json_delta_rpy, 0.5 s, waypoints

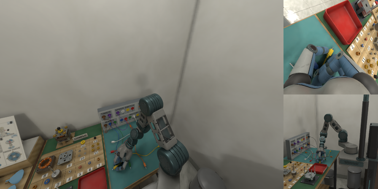R 378 156 17, -13 65 -75, 98 18 0, 21, tips 0 -22 158, -23 0 94, 0 18 157, 17 0 122. Base. Camera 22 126 762, 79 -35 -51, -41 -91 0

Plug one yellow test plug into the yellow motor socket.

{"arm": {"position": {"x": 0.1, "y": 0.0, "z": 1.0}, "grip": 0.04, "thumb": {"thumb_x": 0.0, "thumb_y": 6.0, "thumb_z": 0.0}, "index": {"index_x": -0.9, "index_y": 0.0, "index_z": 4.7}, "middle": {"middle_x": 0.0, "middle_y": -8.8, "middle_z": 0.5}, "ring": {"ring_x": 7.0, "ring_y": 0.0, "ring_z": -13.8}}}
